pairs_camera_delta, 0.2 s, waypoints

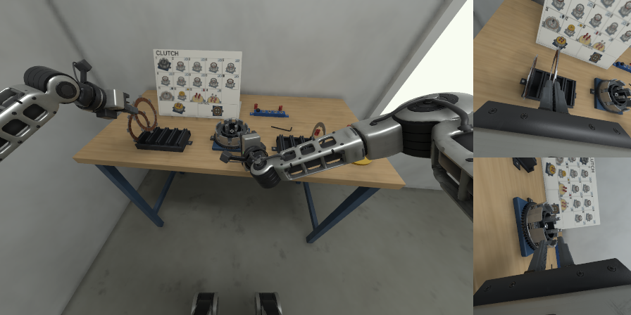R 15 -67 556, -27 -50 83, -6 -85 -53, 22. L -353 -160 536, 14 -4 99, 99 -4 -14, 2. Base. Head 0 47. Camera 1310, 0 -68 -73

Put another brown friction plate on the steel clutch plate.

R: position x=+33 y=+6 z=-19 rotation rx=-7.5 ry=-3.2 rz=+9.8 | L: position x=+28 y=-4 z=-5 rotation rx=-0.5 ry=+6.4 rz=-12.2 grip=-2 | base forward=+0 left=+0 turn_left=+0.0
